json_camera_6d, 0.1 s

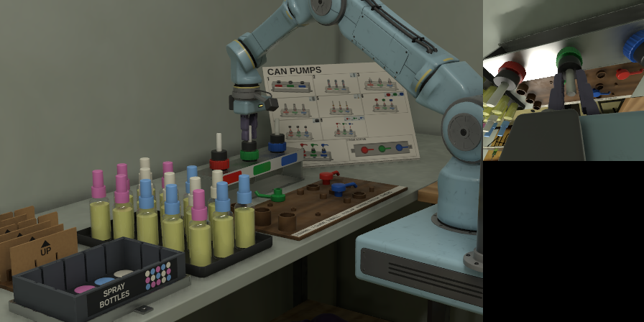R 13 -62 1928, 1 97 22, 63 -18 76, 18. Base. Camera 1298, -2 -97 -22
{"arm": {"position": [0.013, -0.062, 1.928], "rotation": [-0.781, -0.134, 0.611, 0.625, -0.179, 0.760], "gripper": 0.018}, "base": [0.000, 0.000, 0.000]}

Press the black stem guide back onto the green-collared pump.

{"arm": {"position": [0.013, -0.051, 1.930], "rotation": [-0.780, -0.135, 0.611, 0.626, -0.179, 0.759], "gripper": 0.018}, "base": [0.000, 0.000, 0.000]}
